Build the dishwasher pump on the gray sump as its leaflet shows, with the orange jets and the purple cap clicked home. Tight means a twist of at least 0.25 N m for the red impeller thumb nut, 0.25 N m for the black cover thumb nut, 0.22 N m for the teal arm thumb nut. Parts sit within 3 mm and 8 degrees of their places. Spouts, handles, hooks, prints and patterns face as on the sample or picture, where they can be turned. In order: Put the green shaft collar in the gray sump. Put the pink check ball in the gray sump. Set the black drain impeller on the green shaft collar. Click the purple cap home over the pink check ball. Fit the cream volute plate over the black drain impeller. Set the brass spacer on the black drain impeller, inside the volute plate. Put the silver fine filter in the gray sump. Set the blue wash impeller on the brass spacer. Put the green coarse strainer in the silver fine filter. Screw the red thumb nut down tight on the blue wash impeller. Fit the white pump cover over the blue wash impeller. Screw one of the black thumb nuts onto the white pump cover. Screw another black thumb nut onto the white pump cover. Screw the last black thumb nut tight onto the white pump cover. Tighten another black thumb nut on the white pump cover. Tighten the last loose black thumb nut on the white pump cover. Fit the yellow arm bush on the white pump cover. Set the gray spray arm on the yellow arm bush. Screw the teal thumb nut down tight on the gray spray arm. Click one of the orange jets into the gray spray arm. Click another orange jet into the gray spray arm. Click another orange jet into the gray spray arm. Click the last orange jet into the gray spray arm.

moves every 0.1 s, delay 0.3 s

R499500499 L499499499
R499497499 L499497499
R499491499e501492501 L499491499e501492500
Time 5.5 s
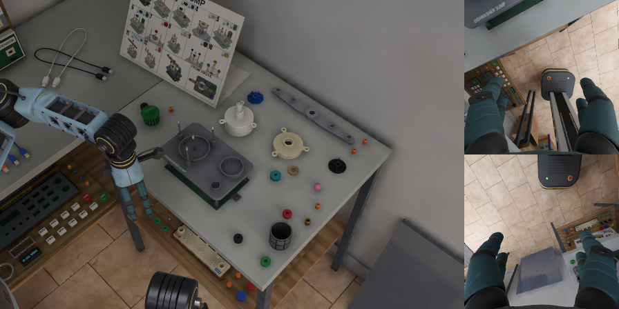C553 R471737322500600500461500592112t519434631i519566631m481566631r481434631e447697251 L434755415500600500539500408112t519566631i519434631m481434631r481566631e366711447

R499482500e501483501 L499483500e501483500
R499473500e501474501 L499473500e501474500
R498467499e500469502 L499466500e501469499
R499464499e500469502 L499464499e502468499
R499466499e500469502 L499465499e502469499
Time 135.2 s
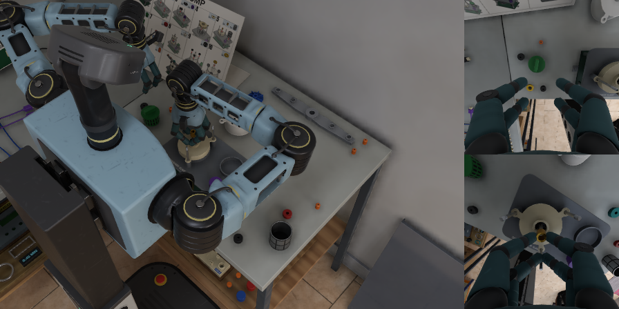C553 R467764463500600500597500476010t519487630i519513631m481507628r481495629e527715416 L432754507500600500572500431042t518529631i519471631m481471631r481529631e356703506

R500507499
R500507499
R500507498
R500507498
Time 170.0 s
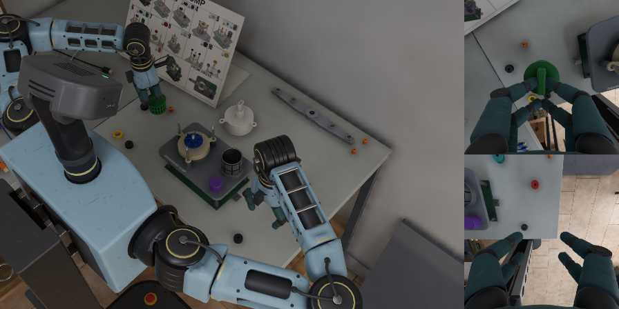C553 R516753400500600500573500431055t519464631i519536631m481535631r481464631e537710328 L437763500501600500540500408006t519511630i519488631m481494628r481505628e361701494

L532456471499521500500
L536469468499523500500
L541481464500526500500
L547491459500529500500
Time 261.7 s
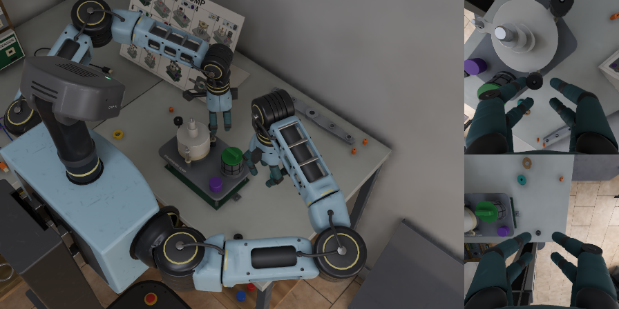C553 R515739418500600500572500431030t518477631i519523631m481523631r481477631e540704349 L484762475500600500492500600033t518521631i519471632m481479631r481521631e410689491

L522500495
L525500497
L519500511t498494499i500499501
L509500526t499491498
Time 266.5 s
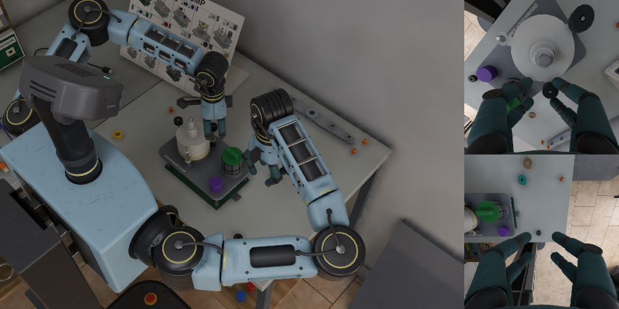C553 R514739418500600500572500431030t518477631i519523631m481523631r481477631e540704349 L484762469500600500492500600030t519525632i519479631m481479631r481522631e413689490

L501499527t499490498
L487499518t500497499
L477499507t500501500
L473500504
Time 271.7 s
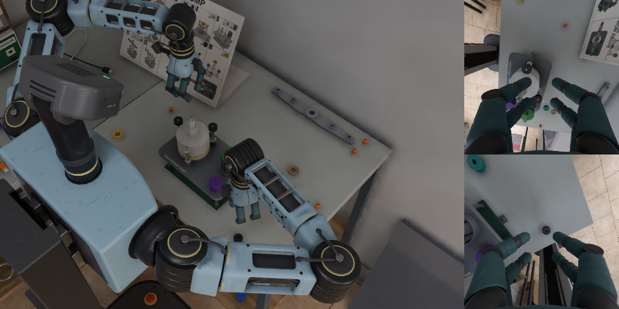C553 R499777411500600499522499402033t518475631i519525631m481525631r481475631e539720346 L461740487501600500562500579029t518523631i519477631m481477631r481522631e381687496

R492517495 L458499522500534501500e464513493
L469500516500525501500e474510494
R499503498 L481500509500515501500
hold
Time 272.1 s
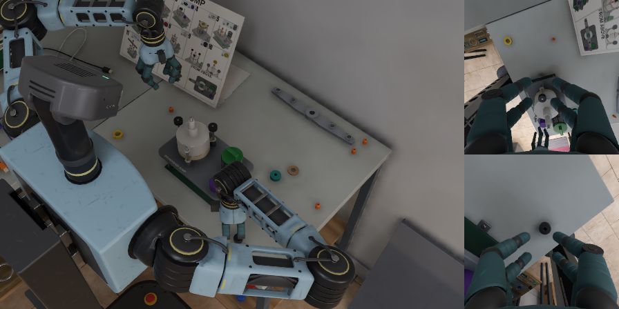C553 R494790408500600500502500400033t518475631i519525631m481525631r481475631e538725347 L443739497501600500592499539029t518523631i519477631m481477631r481522631e365692494

hold
hold
hold
hold
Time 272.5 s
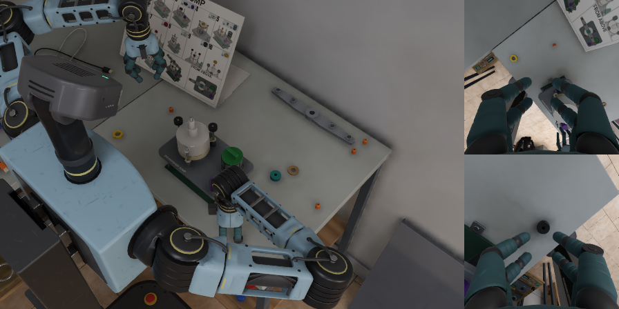C553 R493791408500600500501500400033t518475631i519525631m481525631r481475631e537725347 L437739501500600500597500523029t518523631i519477631m481477631r481523631e361694493

hold
hold
L500499498
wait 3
R500506498 L500500499
R500513496
R500519496
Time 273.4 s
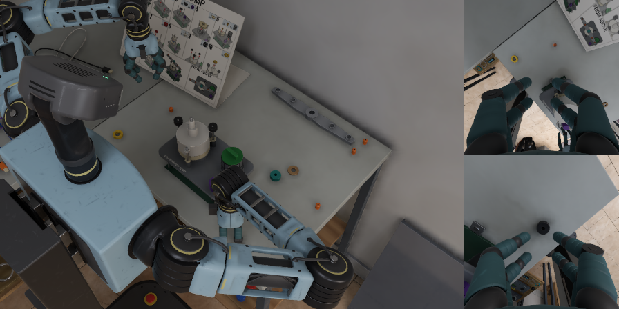C553 R493791408500600500501500400033t518475631i519525631m481525631r481475631e537725347 L437739501500600500597500523029t518523631i519477631m481477631r481523631e361694493

R500520497
R500518498
R500515498501500500500
R500510499
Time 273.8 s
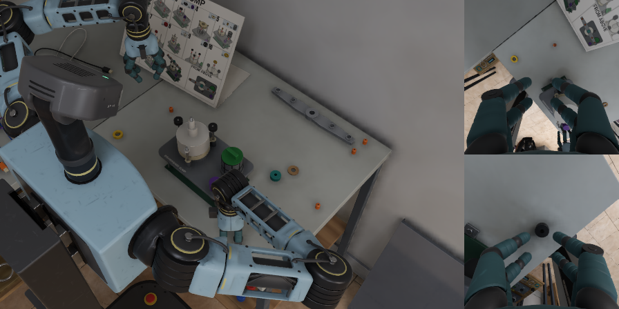C553 R494795407500600499501499400033t518475631i519525631m481525631r481475631e537726346 L437739501500600500597500523029t518523631i519477631m481477631r481523631e362694493

hold
hold
Rt500505500i500494500m500495500r500505500
Rt500502500i500498500m500498500r500501500
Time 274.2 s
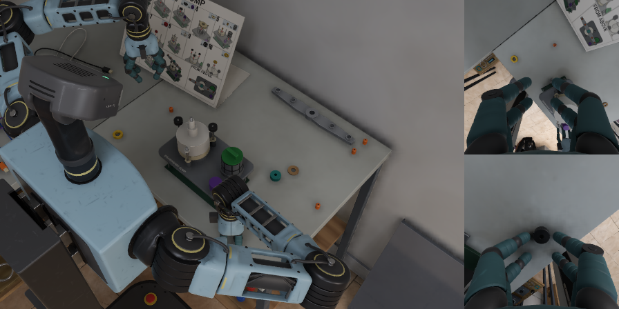C553 R494800407500600500501500400033t518475631i519525631m481525631r481475631e536729346 L437739501500600500597500523029t518523631i519477631m481477631r481523631e362694493

Rt500504499i500493498m500493498r500507498
Rt500507498i500488497m500488497r500512497
Rt500508498i500487496m500487496r500513496
Rt500507498i500489497m500490497r500510497
Rt500508498m500494498r500506498
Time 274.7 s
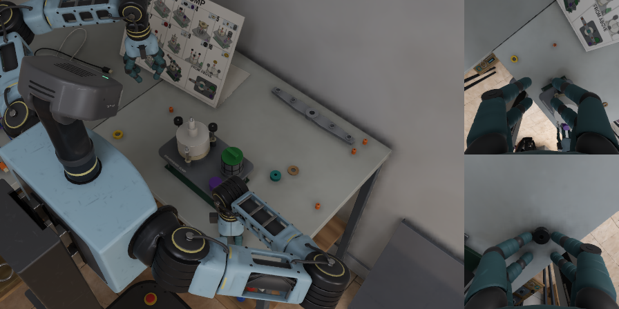C553 R494800407500600500501500400024t518479630i519520630m481520630r481480630e536729346 L437739501500600500597500523029t518523631i519477631m481477631r481523631e362694493

Ri500489496
Rm500498500r500502500
Ri500488496
hold
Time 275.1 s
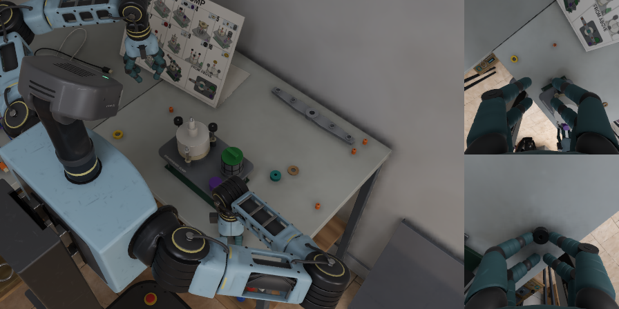C553 R494800407500600500501500400019t518482630i519517630m481508627r481491627e536729346 L437739501500600500597500523029t518523631i519477631m481477631r481523631e362694493

hold
R499490500
R498478501500498500500
R494463507500493500500
R489452513500487500500
R483445520500480500500
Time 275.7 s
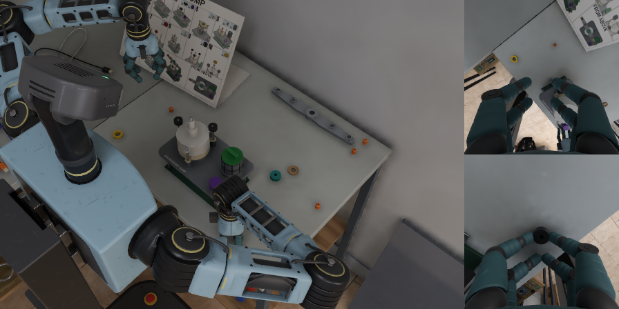C553 R493798407500600500501500400019t518482630i519517630m481507627r481492627e537728346 L437739501500600500597500523029t518523631i519477631m481477631r481523631e362694493

R478442526500474500500
R474442531500468500500e498477552
R471444536500464500500
R467450540500460500500
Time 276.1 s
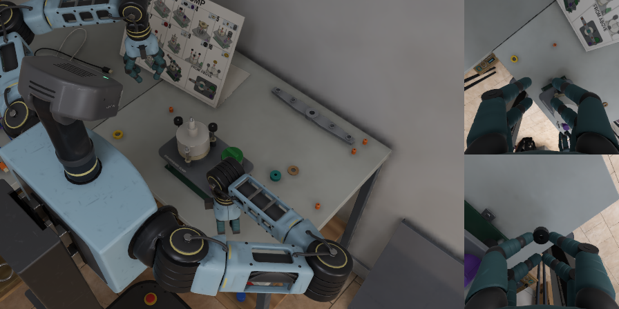C553 R489782413500600500519500402019t518482630i519517630m481507627r481492627e538723354 L437739501500600500597500523029t518523631i519477631m481477631r481523631e362694493

R464456544500457500500
R461461546500454500500
R461464547500453500500
R462470545501455500500
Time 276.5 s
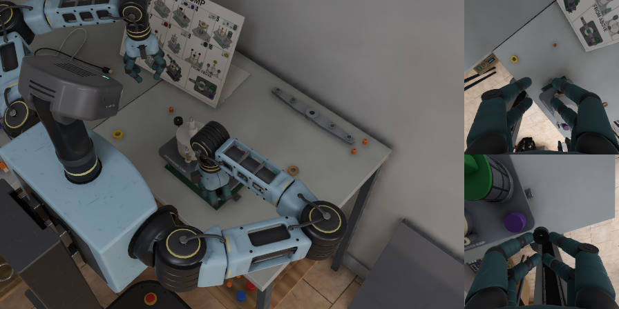C553 R480766425500600500557500418019t518482630i519517630m481507627r481492627e535716373 L437739501500600500597500523029t518523631i519477631m481477631r481523631e362694493

R466478541501459500500
R473488532501467501500
R480495523501475501500
R489499513
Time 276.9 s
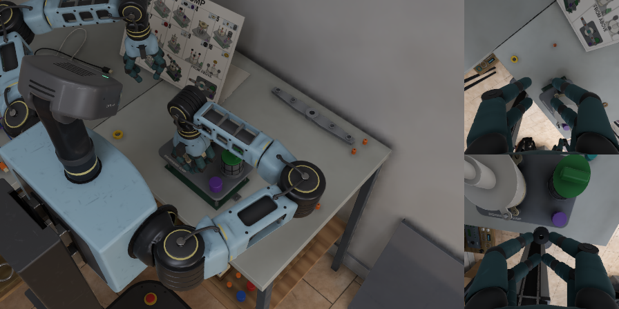C553 R468756440500600499589499455019t518482630i519517630m481507627r481492627e525710391 L437739501500600500597500523029t518523631i519477631m481477631r481523631e362694493

R495500506501493500500
hold
L500499498
hold
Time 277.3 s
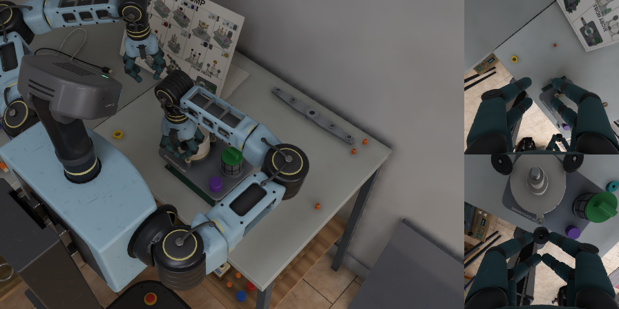C553 R463754447500600499597500476019t518482630i519517630m481507627r481492627e520709397 L437739501500600500597500523029t518523631i519477631m481477631r481523631e362694493

hold
hold
hold
R501499497
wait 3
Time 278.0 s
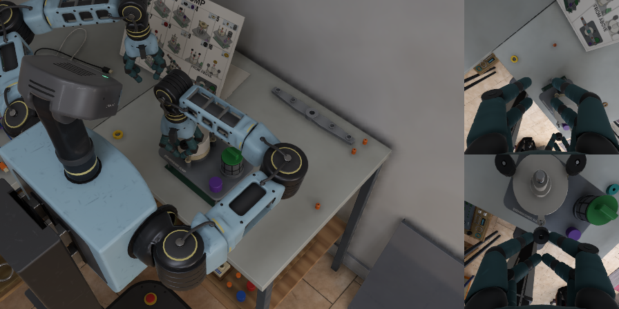C553 R463754447500600500597500476019t518482630i519517630m481507627r481492627e520709397 L437739501500600500597500523029t518523631i519477631m481477631r481523631e362694493

hold
R501501499
R501503501
R501504502
R501505502
R501505502
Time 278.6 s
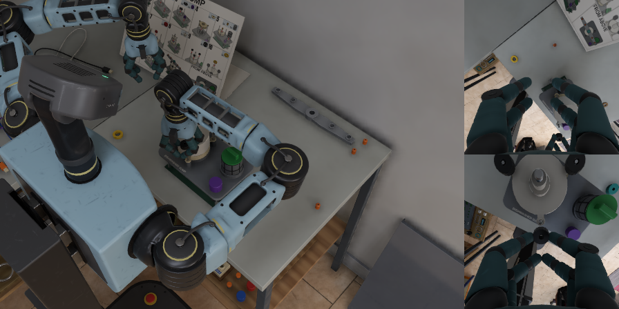C553 R463754447500600500597500476019t518482630i519517630m481507627r481492627e520709397 L437739501500600500597500523029t518523631i519477631m481477631r481523631e362694493

R501505502
R501505503
R501505503
R501506502
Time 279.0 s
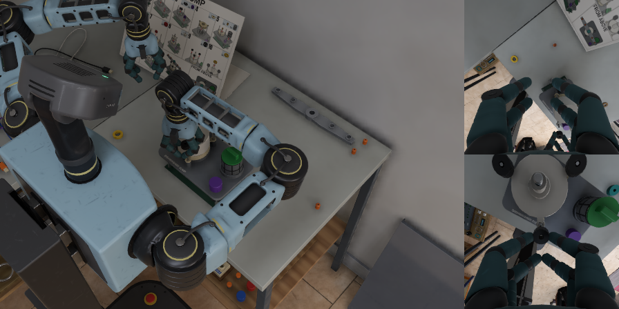C553 R463756448500600500597500476019t518482630i519517630m481507627r481492627e520710397 L437739501500600500597500523029t518523631i519477631m481477631r481523631e362694493

R501506501
R500506500
R500506499
R500507499
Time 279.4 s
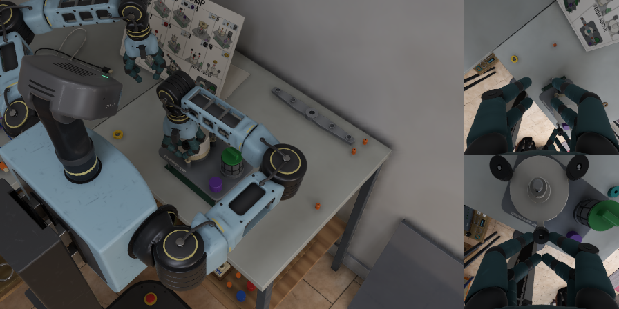C553 R464758449500600500597500476019t518482630i519517630m481507627r481492627e520711397 L437739501500600500597500523029t518523631i519477631m481477631r481523631e362694493

R500508499
hold
R500503498
hold
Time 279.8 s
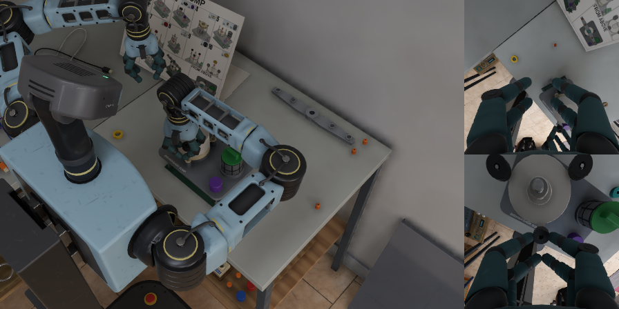C553 R464760449500600500597500476019t518482630i519517630m481507627r481492627e519712397 L437739501500600500597500523029t518523631i519477631m481477631r481523631e362694493

hold
hold
Rt500506499i500492498
Rt500502499i500497499
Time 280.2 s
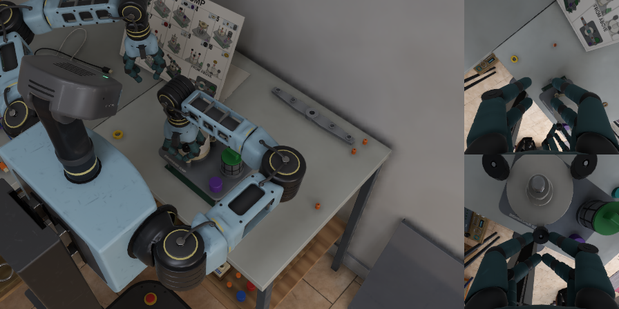C553 R464761449500600500597500476022t518480630i519518630m481508627r481492627e519712397 L437739501500600500597500523029t518523631i519477631m481477631r481523631e362694493

Rt500499500i500501500m500501500r500499500
Rt500498500i500502500m500502500r500498500
hold
Rm500502500r500498500
R500500497500499501500
R500500491500496501500
R501500484500492500500
R511500484500489500500m500503501r500497501
R519500489500488500500t500501500i500501500m500507502r500493502
R516500502500488500500t500500501i500502500m500509503r500492503
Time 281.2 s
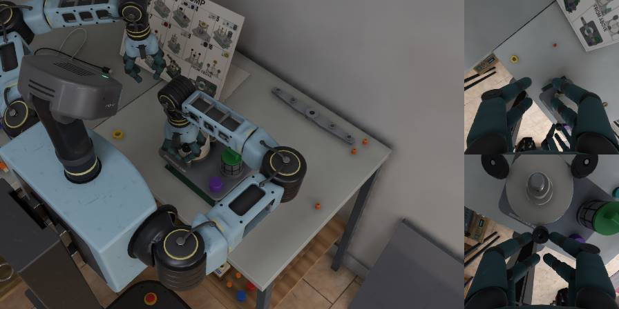C553 R464762448499600500598500478024t518479630i519519630m481510627r481490627e520713396 L437739501500600500597500523029t518523631i519477631m481477631r481523631e362694493

R506500513500488500500i500502501r500493503
R505500522
R505500526t501503499
R491501523
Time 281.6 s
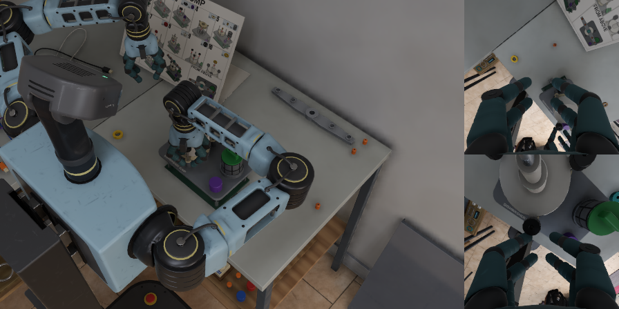C553 R468762446499600500600501491027t518477631i519520630m481517629r481484629e523712394 L437739500500600500597500523029t518523631i519477631m481477631r481523631e362694493

R475501513t502510498r500499500
R475500496501500500500t501510498
R485499482t500503500
R492499475t500499500
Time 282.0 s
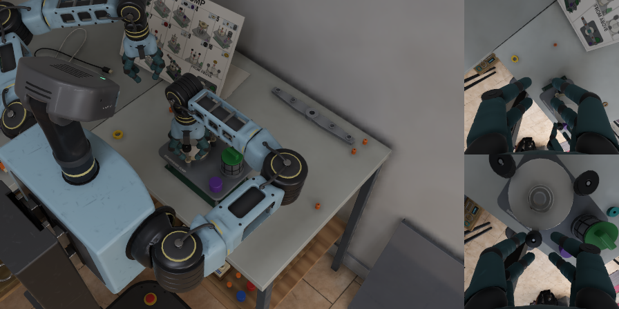C553 R467762453500600499600500497029t518476632i519521631m481519630r481481631e519712398 L437739501500600500597500523029t518523631i519477631m481477631r481523631e362694493

R494500473i500497499
R510500478i500493498
R528500488i500490498
R527499502i500494498m500501500
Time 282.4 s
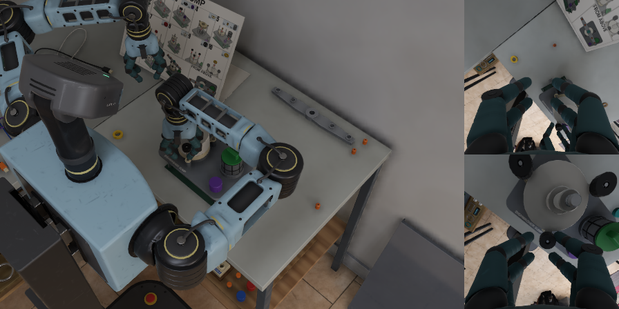C553 R462762449500600500600500497031t519480631i519528632m481519630r481480631e519712398 L437739501500600500597500523029t518523631i519477631m481477631r481523631e362694493

R514500513i500499500m500502501r500499500
R506500521
R505500525t500503500i500502501
R490500522t501506499
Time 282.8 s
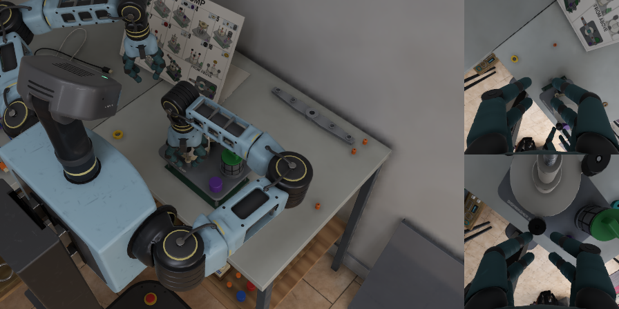C553 R468762446499600500600501497026t519477631i519519630m481519630r481480631e523712393 L437739500500600500597500523029t518523631i519477631m481477631r481523631e362694493

R475501513t501510498
R475500496t501510498
R486499483t500502500
R492499474t500499500
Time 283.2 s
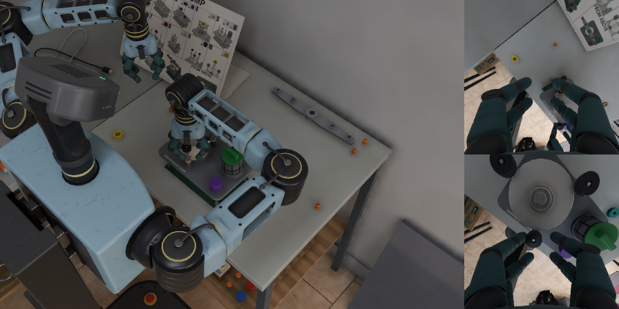C553 R467762453499600499600501498029t519476632i519521631m481521631r481479631e519712398 L437739501500600500597500523029t518523631i519477631m481477631r481523631e362694493

R494500473i500497499
R510500478t500498500
R527500488i500491498
R527500502i500494499
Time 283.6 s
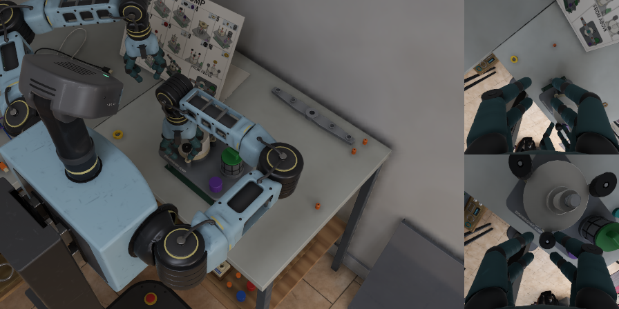C553 R462762449500600500600500497031t519480631i519528632m481521631r481479631e519712398 L437739501500600500597500523029t518523631i519477631m481477631r481523631e362694493

R514500513i500499500
R507500521
R505499525
R490500522t501507499
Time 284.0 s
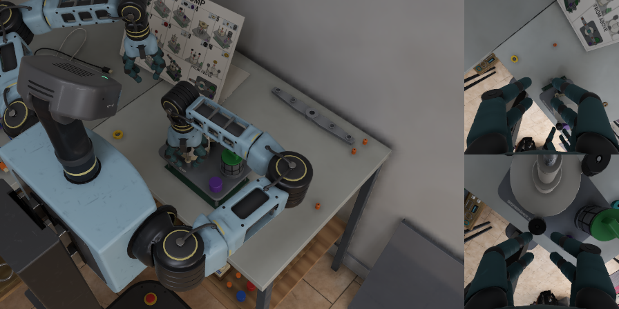C553 R468762446499600500600501497027t519477631i519520631m481521631r481479631e523712393 L437739500500600500597500523029t518523631i519477631m481477631r481523631e362694493

R474501512t501511499
R475500496t500510499
R486499482t500502500
R492499475t500498500
